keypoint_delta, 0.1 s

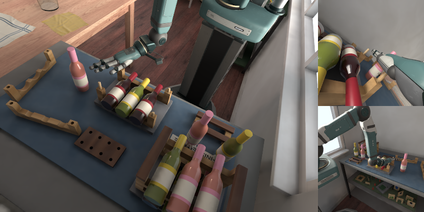R -109 548 533, -40 88 -24, -75 -47 -46, 30, tips 56 104 74, 27 144 97, 4 153 102. Base. Camera 1427, 11 81 58, 99 -13 0

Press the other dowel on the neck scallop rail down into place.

R499512500504503503497498498t500500500i500500500 B500500500
